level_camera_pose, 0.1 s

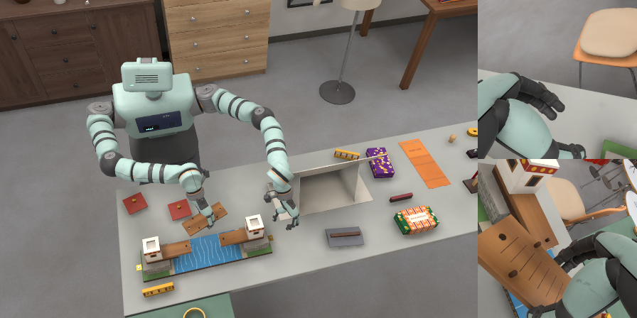R -122 1299 776, -12 99 9, 59 14 -79, 53, tips 13 8 104, 18 74 105, 4 75 105. L 159 1251 724, -36 92 -13, -86 -27 42, 42, tips 13 -12 104, 18 -66 105, 3 -66 105. Base. Camera 1445, 0 78 63, 100 0 0
R469825444488599509559514421053t500500500i500500500m500500500 L540813431464592487414473542042t500500500i500500500m500500500 B500500500

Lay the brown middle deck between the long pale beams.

R470825437492600506547509412039t501519498i499488499m500493499
